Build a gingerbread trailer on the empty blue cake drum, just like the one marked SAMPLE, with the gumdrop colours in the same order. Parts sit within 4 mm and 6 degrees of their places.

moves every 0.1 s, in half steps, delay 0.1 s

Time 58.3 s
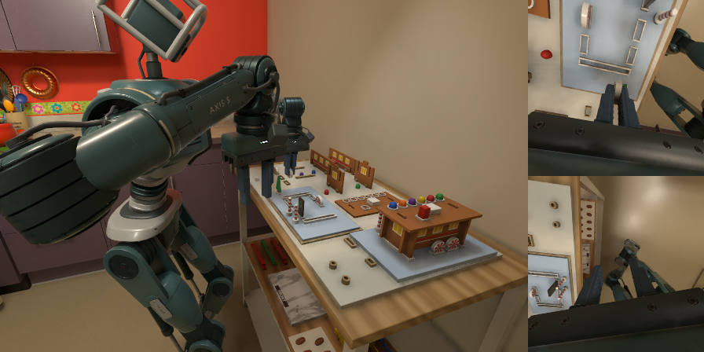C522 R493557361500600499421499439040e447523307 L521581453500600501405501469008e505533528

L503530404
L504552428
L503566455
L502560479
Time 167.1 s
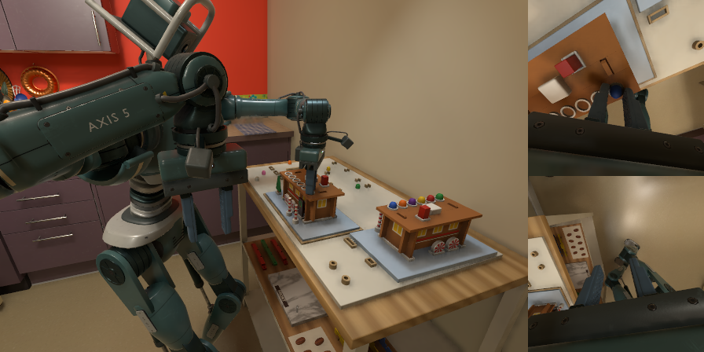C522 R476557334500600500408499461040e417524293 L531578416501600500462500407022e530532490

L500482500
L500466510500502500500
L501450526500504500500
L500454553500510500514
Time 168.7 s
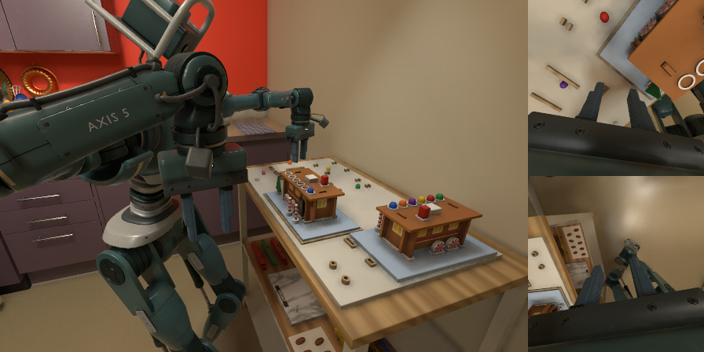C522 R476557334500600500408499461040e417524293 L531576478501600500428500430036e498531543

L501520606500520500500
L500520604500520500500
L502520604502520500500
L502520604502520500500e429490522
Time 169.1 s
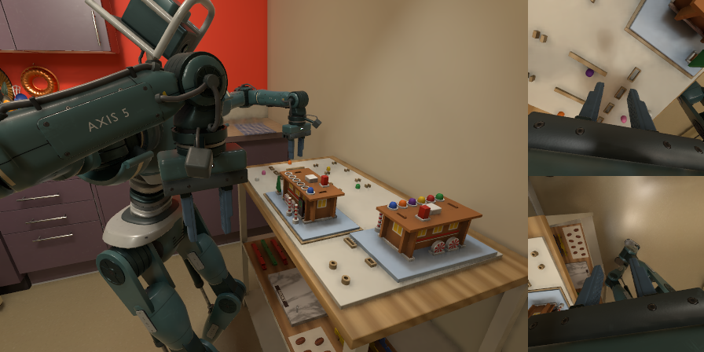C522 R476557334500600500408499461040e417524293 L531581500501600500419501441036e479528553

L503520606500520500500e434492517
L502520604500520500500e443492511
L500520604500520500500e451492508
L500524604502520500500e456496507
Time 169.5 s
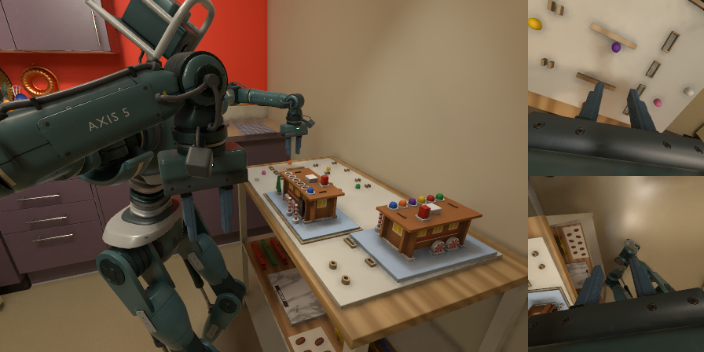C522 R476557334500600500408499461040e417524293 L532585522501600500411500454036e466526556

L502526604502520500500
L503534595500518500500
L502542581500516500500
L501544557502510500500
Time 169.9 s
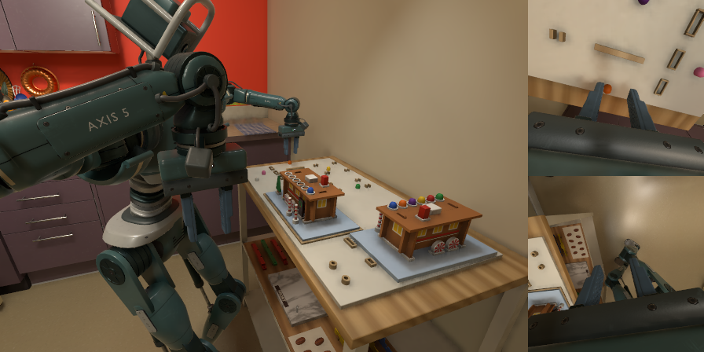C522 R476557334500600500408499461040e417523293 L532592543500600499406500466036e459525557

L499538527
L501526506500502498500
hold
L500502500500500500500
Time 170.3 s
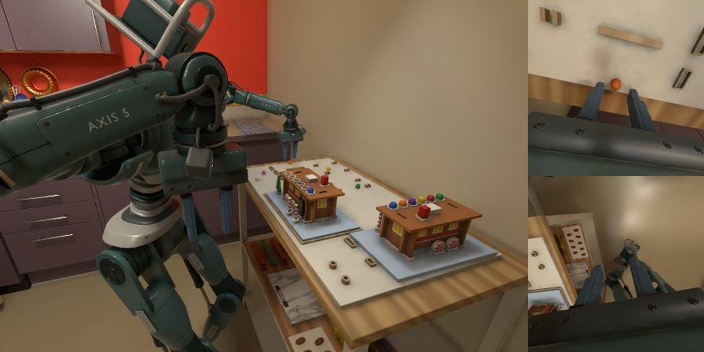C522 R476557334500600500408499461040e417523293 L532598549501600500405501470036e459525557

hold
hold
L500510500
L500520500
L500526500
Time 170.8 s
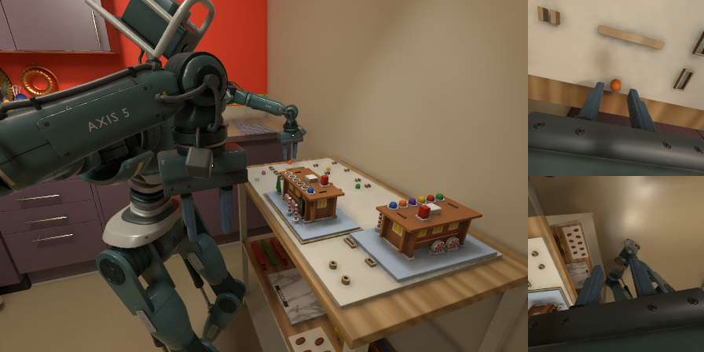C522 R476557334500600500408499461040e417523293 L532600549501600500405501469036e459525557

L500522500500500500477
L500514498
L500508498
hold
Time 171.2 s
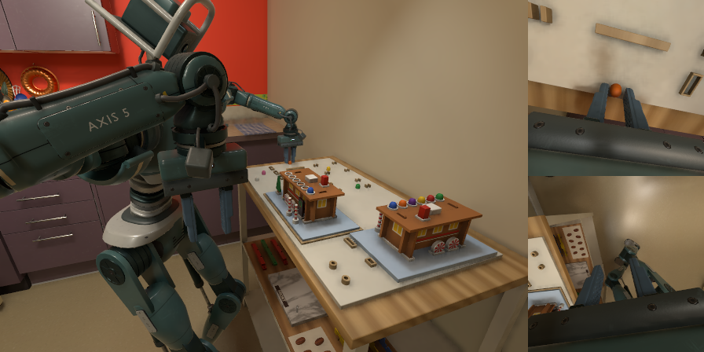C522 R476557334500600500408499461040e417523293 L532604549501600500405501469019e461525557

hold
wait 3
L502488498
L500474492
L499460465
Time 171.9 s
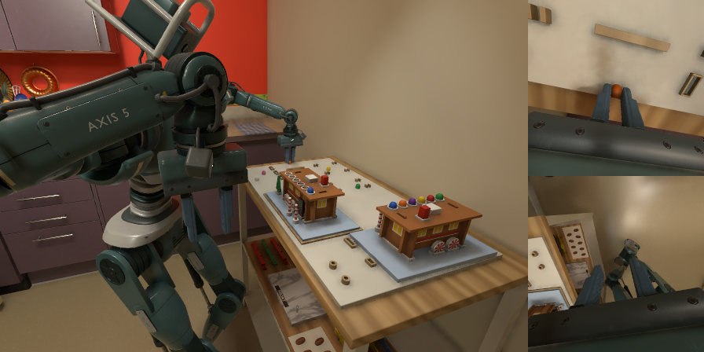C522 R476557334500600500408499461040e417523293 L532603548501600500405501469016e461525557

L498452439e496506501
L497454415
L497460403
L495466395
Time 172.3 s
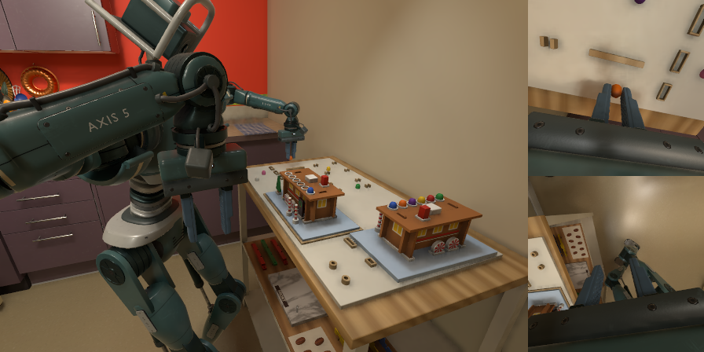C522 R476557334500600500408499461040e417524293 L532594537501600500405501469016e460525557

L495470395
L497472394
L497472394
L497472393
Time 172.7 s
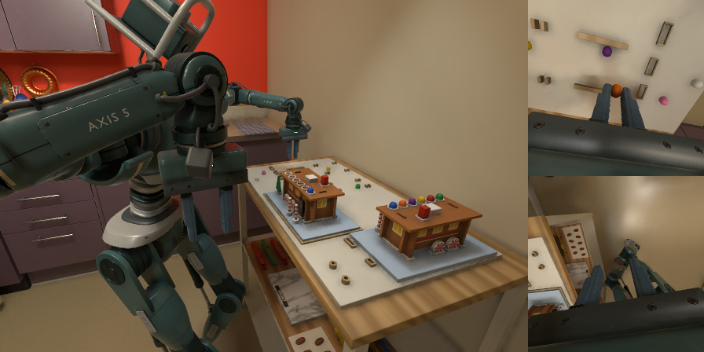C522 R476557334500600500408499461040e417524293 L531587515501600500405501469016e468526556

L497472394
L497472394
L495470395
L495470395
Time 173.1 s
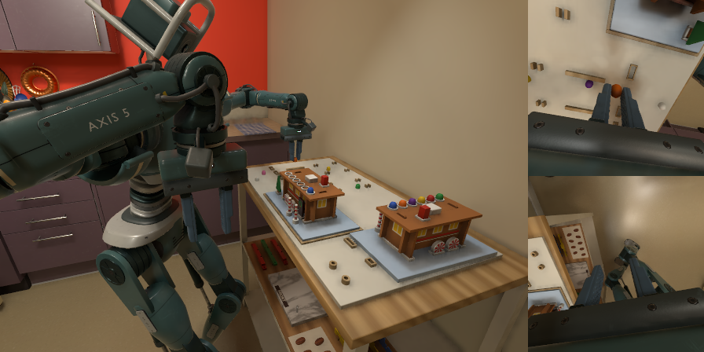C522 R476557334500600500408499461040e417524293 L531581493501600500405501469016e483529551

L497472393e595504442
L497472393e594496430
L497472394500500500500e588494428
L495472395e583494416
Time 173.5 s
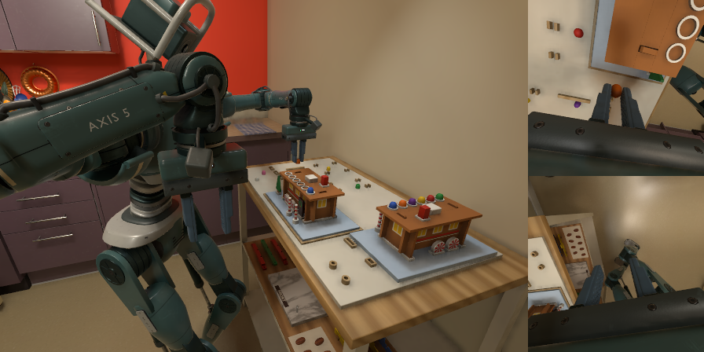C522 R476557334500600499408499461040e417524293 L530575470501600500405501469016e502530540

L497472394e578492409
L497472394e567488405
L497474394
L495482393
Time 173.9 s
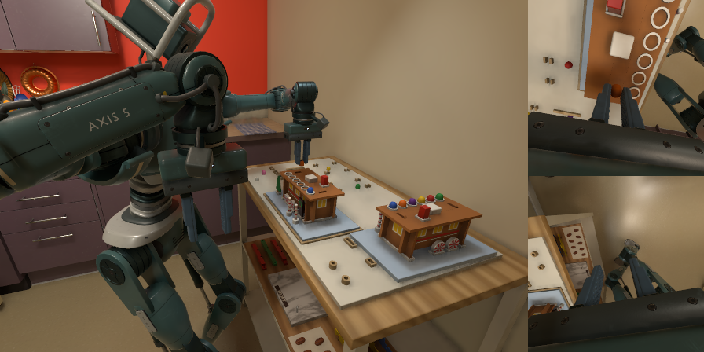C522 R476557334500600499408499461040e417524293 L529569448501600500405501469016e519528521

L498494396
L497518415
L498538439
L500544467
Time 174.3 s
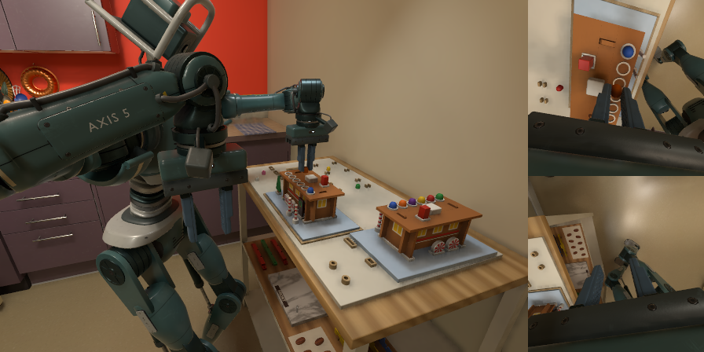C522 R476557334500600500408499461040e417524293 L529568427501600500405501469016e528527501

L500536488
L500520500
hold
hold
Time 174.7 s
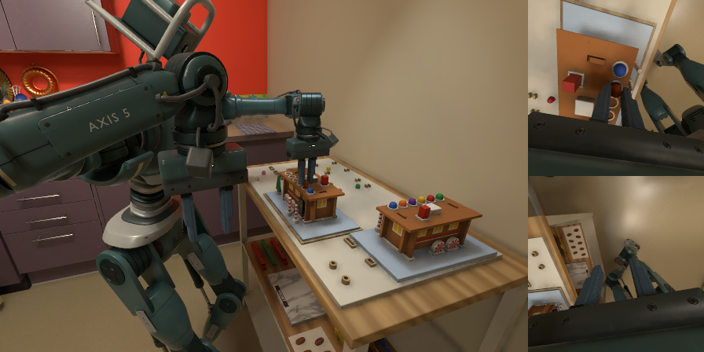C522 R476557334500600500408499461040e417524293 L529575423501600500405501469016e529531497

hold
L500500500
L500504500
L502506500
L500508500
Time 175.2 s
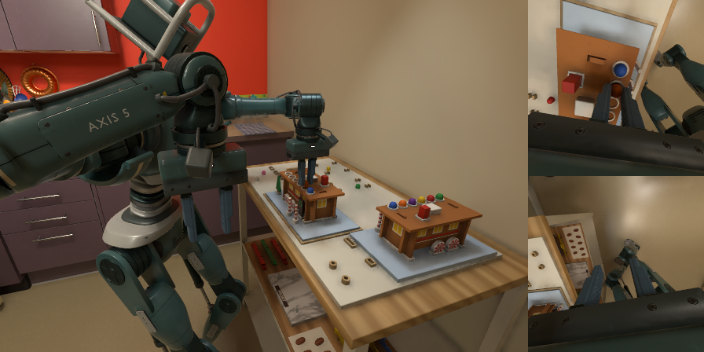C522 R476557334500600500408499461040e417524293 L529576423501600500405501469016e529531497

L500510500
L500510502
L500508502
L500504500
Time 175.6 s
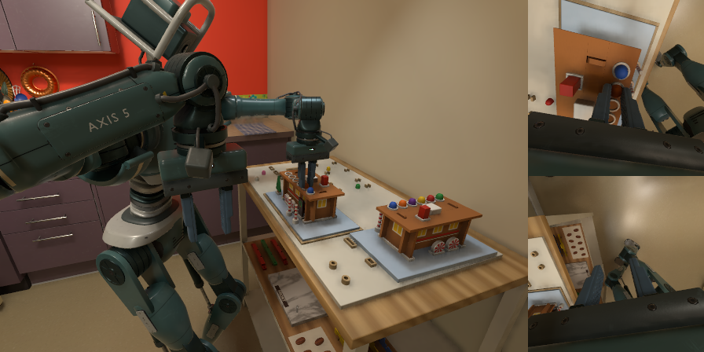C522 R476557334500600500408499461040e417524293 L529578423501600500405501469016e529532498

hold
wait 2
L500500500500500500506
hold
hold
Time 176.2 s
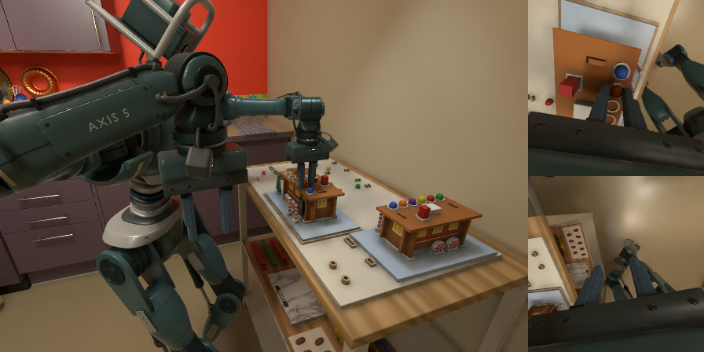C522 R476557334500600500408499461040e417524293 L529578423501600500405501469022e529532498

hold
L500498500
L500488500
L501474504
L502458520
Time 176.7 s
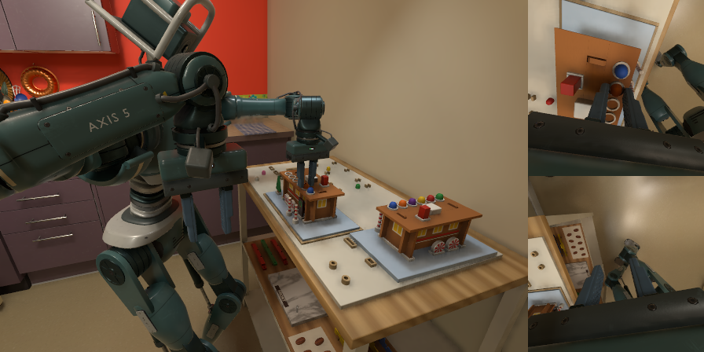C522 R476557334500600500408499461040e417524293 L529576423501600500405501469022e529532498

L504452542500500500514
L510466571
L513488595
L515508607
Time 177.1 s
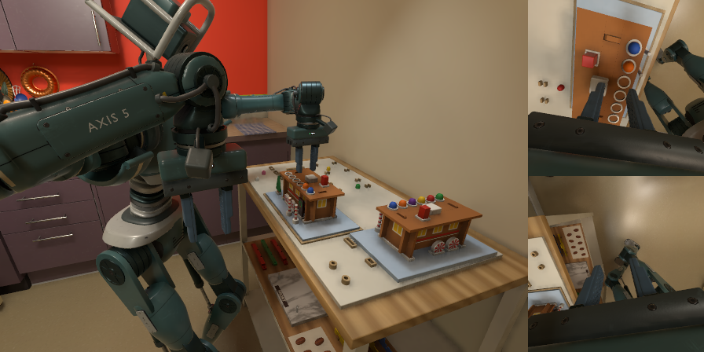C522 R476557334500600500408499461040e417524293 L530568434501600500405501469036e526528505

L515518607
L515524605e441504591
L513526606
L513526606
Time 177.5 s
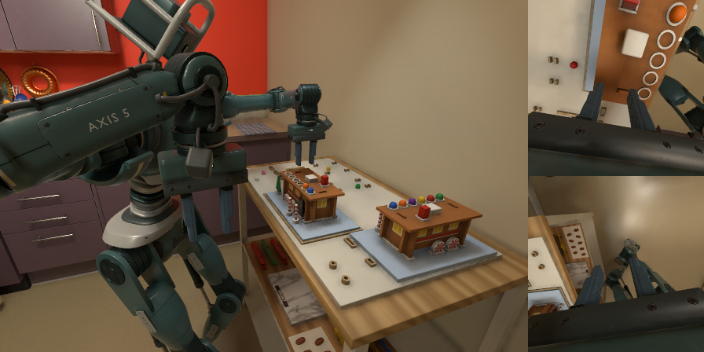C522 R476557334500600500408499461040e417524293 L533572456501600500405501469036e515530526

L515524607
L515524605
L515526605
L515526605
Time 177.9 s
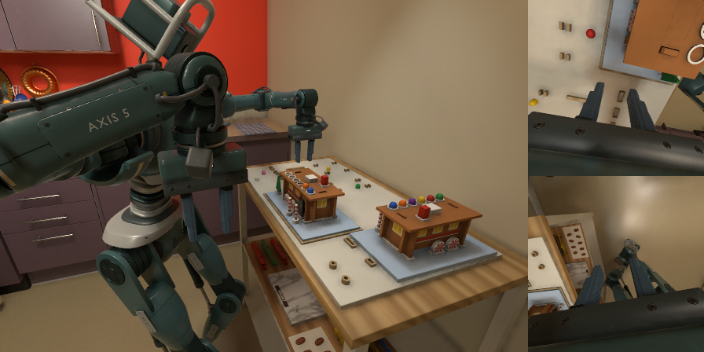C522 R476557334500600500408499461040e417524293 L536578479501600500405501469036e499531542

L515528605
L514536601
L513546595
L509560578
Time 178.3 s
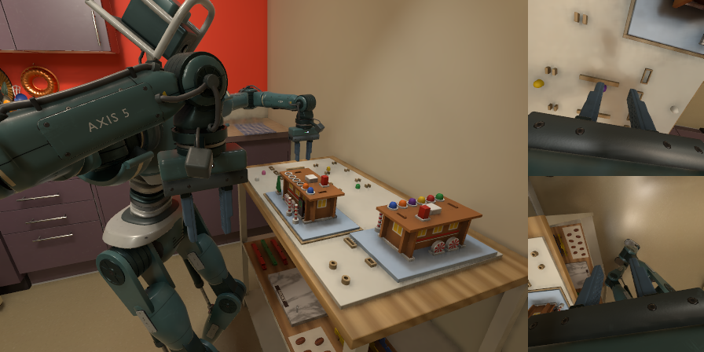C522 R476557334500600500408499461040e417524293 L539585501501600500405501469036e484530551

L507568556
L504558530
L502538510
L500518500
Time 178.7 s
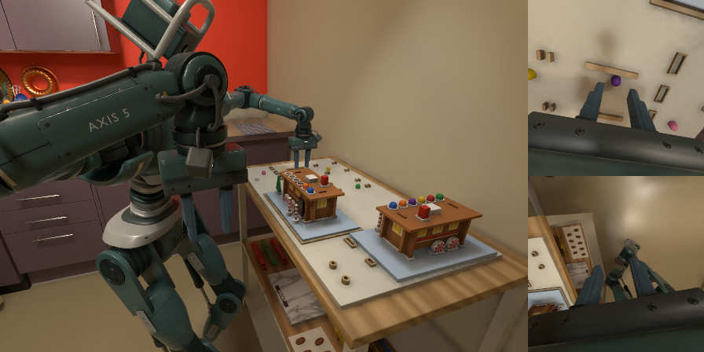C522 R476557334500600500408499461040e417524293 L540597511501600500405501469036e479529553

hold
hold
hold
L502510500
L502522502
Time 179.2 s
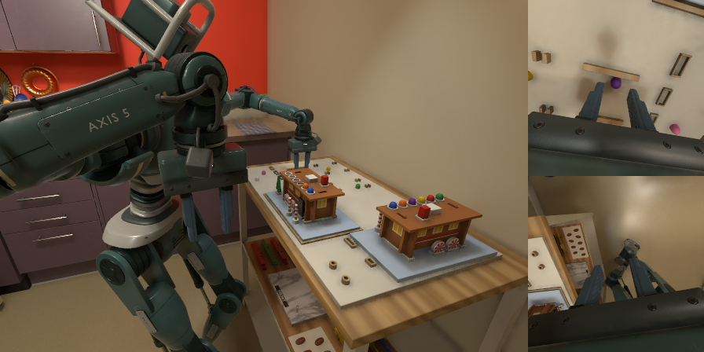C522 R476557334500600500408499461040e417524293 L540598511501600500405501469036e479529553

L500528502
L500524500500500500478
L500516498
hold
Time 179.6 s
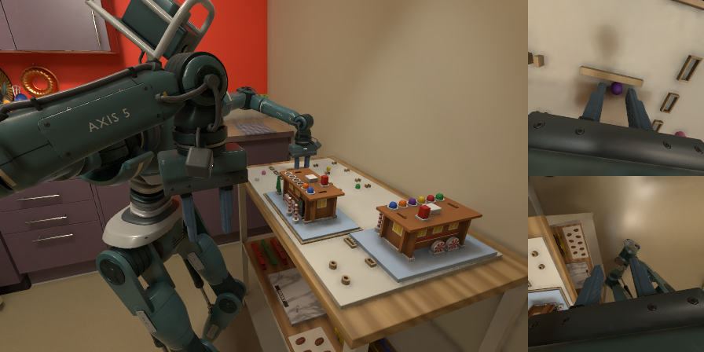C522 R476557334500600500408499461040e417524293 L540604511501600500405501469026e480530552

L500502500
hold
hold
L500500500500500500496
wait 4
L500488500
L500472500
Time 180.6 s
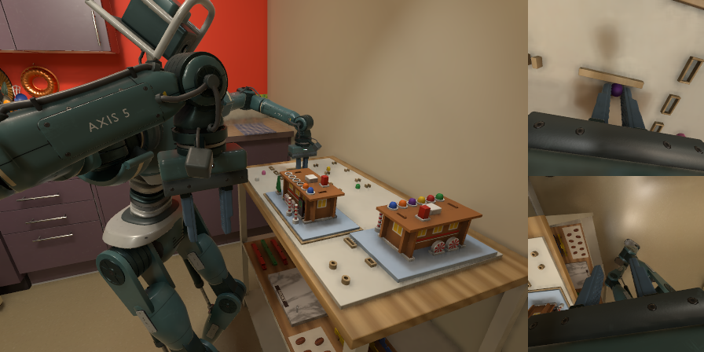C522 R476557334500600500408499461040e417524293 L540604511501600500405501469016e480530552

L500446498
L498424490
L494416469
L489420445
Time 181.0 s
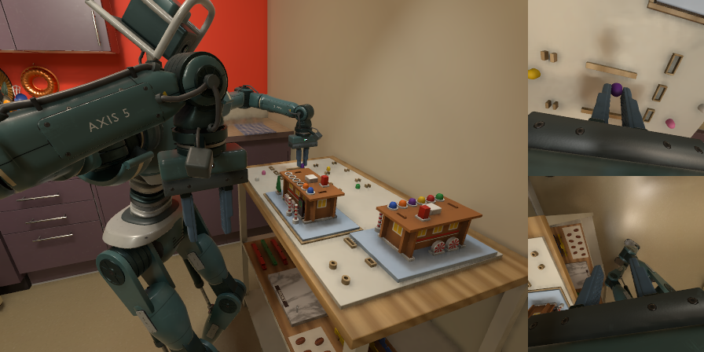C522 R476557334500600500408499461040e417524293 L540591509501600500405501469016e479529553

L486438421
L484454409
L482468402e566504471
L482476398e570500464
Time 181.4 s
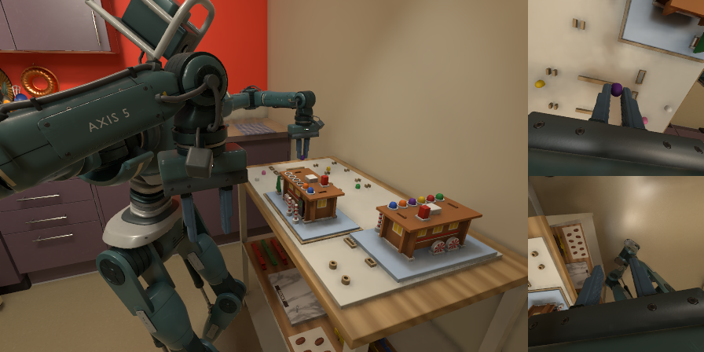C522 R476557334500600500408499461040e417524293 L537579493501600500405501469016e486530550

L481480396e575500455
L481482396
L481482396
L482482398
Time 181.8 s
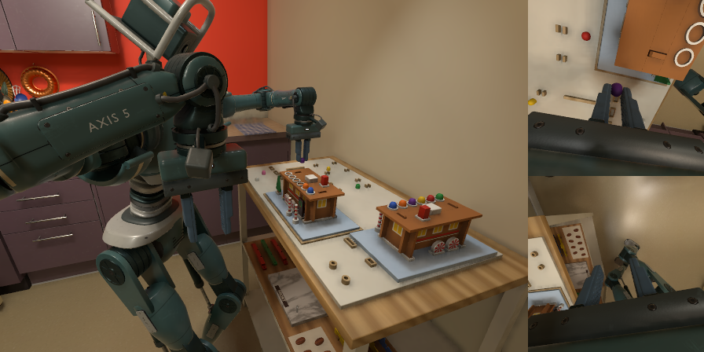C522 R476557334499600500408499461040e417524293 L533575471501600500405501469016e501530541

L482482398
L481482396
L481484396e564488410
L482490398
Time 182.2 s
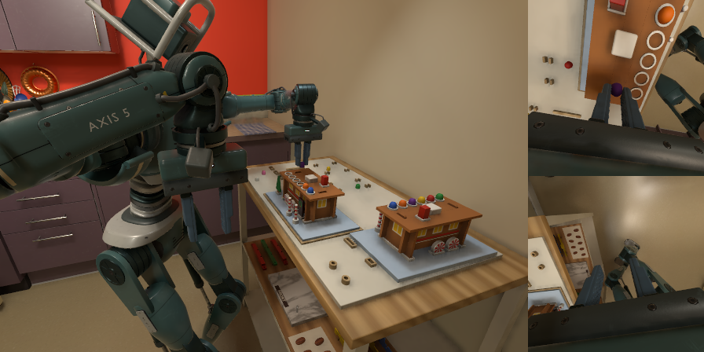C522 R476557334500600499408499461040e417524293 L529571449501600500405501469016e517530524

L484504411
L486518429
L492528459
L497528484
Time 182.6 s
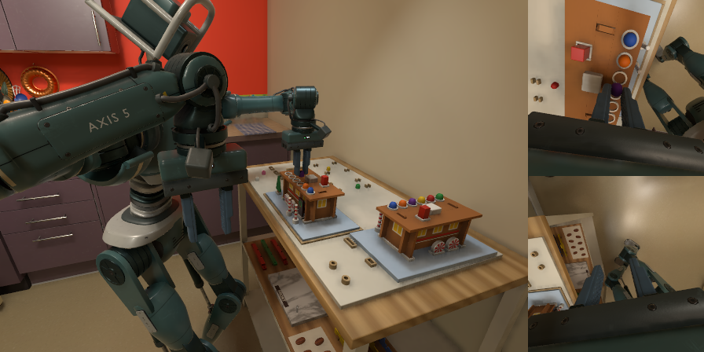C522 R476557334500600500408499461040e417524293 L526572432501600500405501469016e526529507

L500518498
hold
hold
hold
L500502502
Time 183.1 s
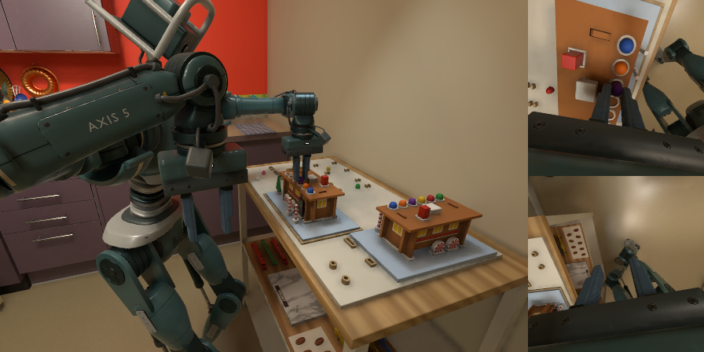C522 R476557334500600500408499461040e417524293 L526576431501600500405501469016e526531505

L500504502
L500506500
L500508500
L500510500
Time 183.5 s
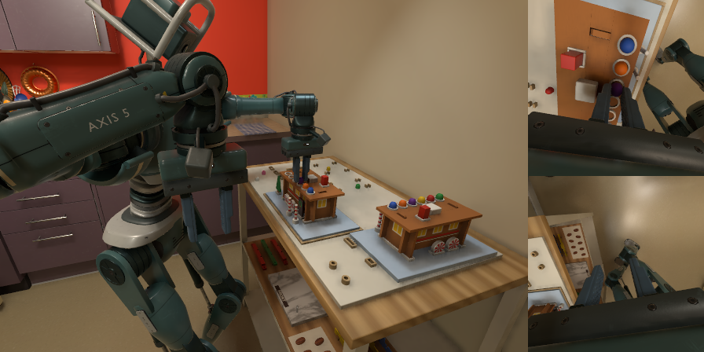C522 R476557334500600500408499461040e417524293 L526576431501600500405501469016e526532505

L500510500
L500506500
hold
L500502500
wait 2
L500502500500502500510
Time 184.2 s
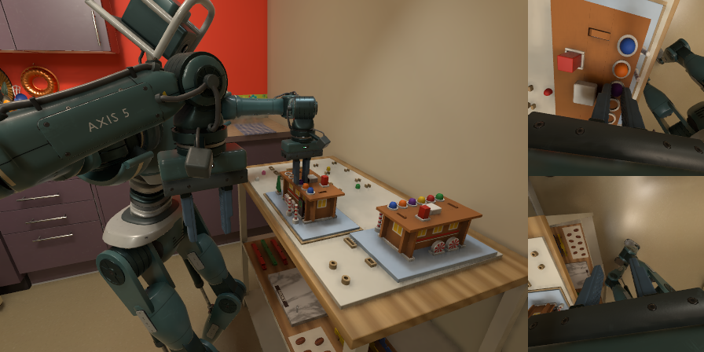C522 R476557334500600500408499461040e417524293 L526578431501600500405501469016e526533505

L500502500500502500506
L500502500500500500500
hold
L500492500
L500482500
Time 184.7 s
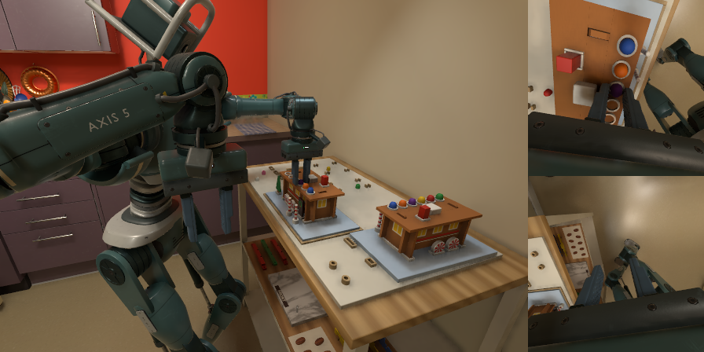C522 R476557334500600500408499461040e417524293 L526578431501600500405501470022e526533505

L506470509500502500500
L513460526500504500500
L524464548500506500514
L535480573500512500500
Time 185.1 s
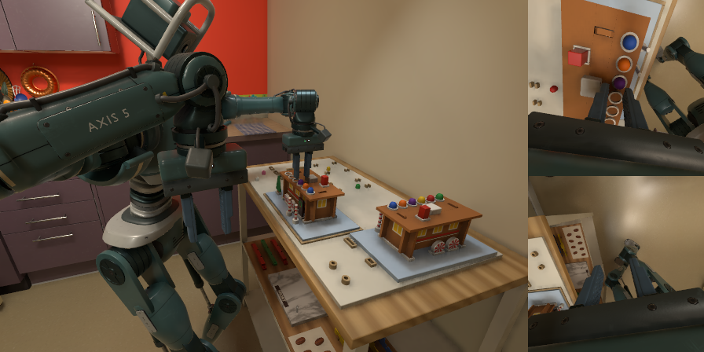C522 R476557334500600500408499461040e417524293 L527573433501600500404501471022e526530507

L544498587500514500500
L545512593500514502500
L545518591500514500500
L547518591502514500500
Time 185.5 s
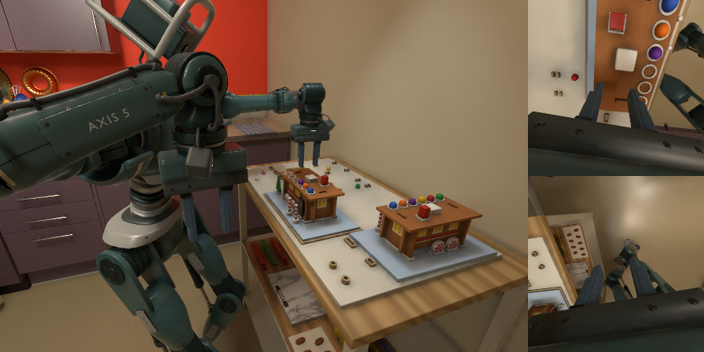C522 R476557334500600500408499461040e417524293 L536571450501600500402501480036e518530522

L547518591502514500500
L547520591500514500500
L545520591500514500500e456496545
L545520591502516500500
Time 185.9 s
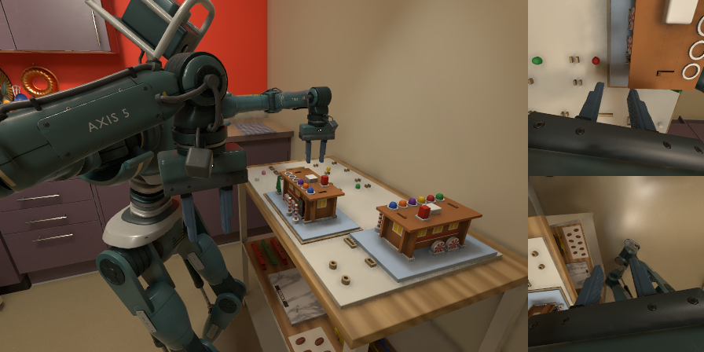C522 R476557334500600500408499461040e417524293 L545575469501600500401500490036e508532534

L545520591502516500500
L547520591500514500500
L547518591500514498500
L545520591500514498500
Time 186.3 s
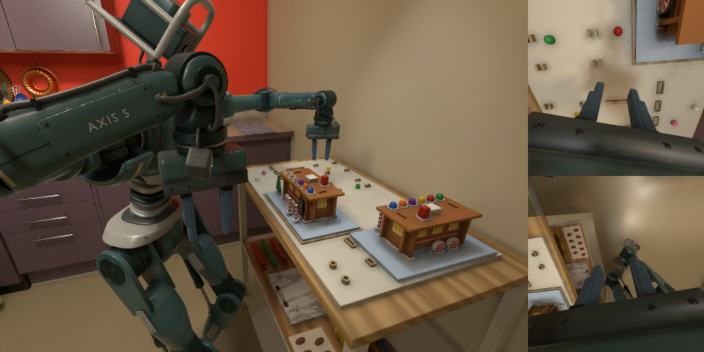C522 R476557334500600500408499461040e417524293 L554579489500600500400500501036e501531541

L545520591500514500500
L545520591502514500500
L546524587502516500500
L546532587500514498500
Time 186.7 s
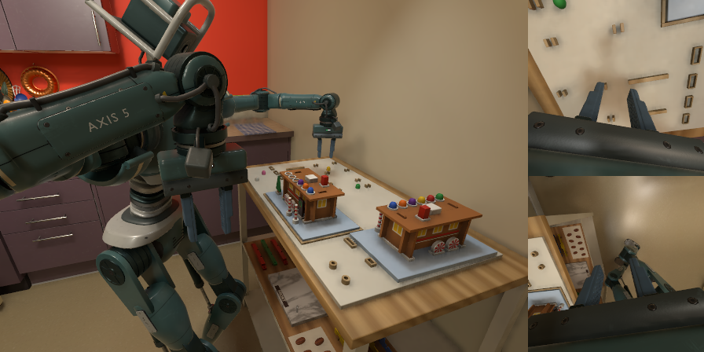C522 R476557334500600500408499461040e417524293 L564583508500600500401500511036e497532543

L540542578500512500500
L531554561502510500500
L520554539502508500500
L510542518
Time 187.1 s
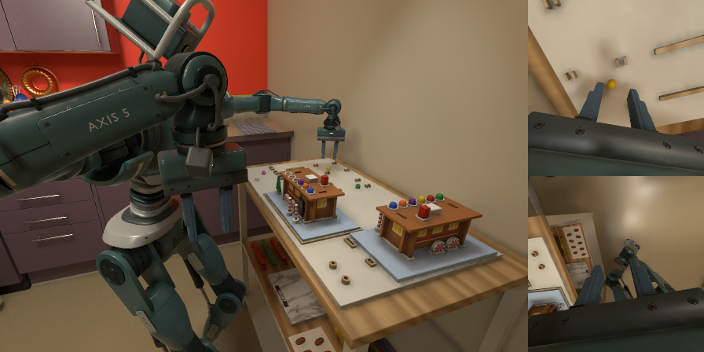C522 R476557334500600500408499461040e417524293 L572592524500600500402500520036e499534542

L503526504
hold
hold
hold
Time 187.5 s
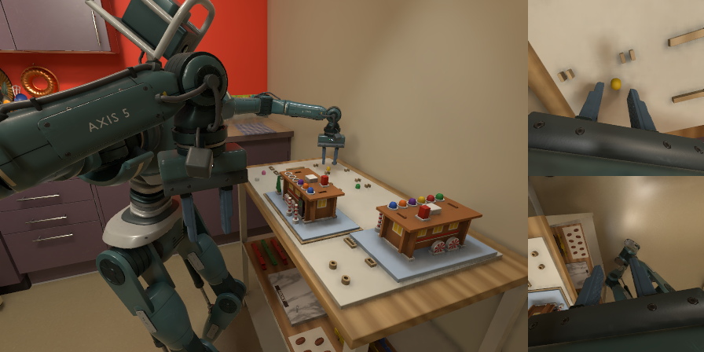C522 R476557334500600500408499461040e417524293 L573598526500600500402500522036e500535541

hold
L500510500
L500522500
L500528500
L500524500500500498477
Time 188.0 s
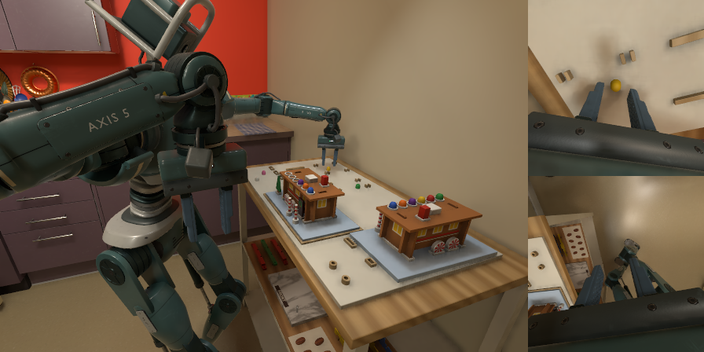C522 R476557334500600500408499461040e417524293 L573600526500600500402500521036e500536541

L500516500e502498500
Le502496500
hold
L500502500
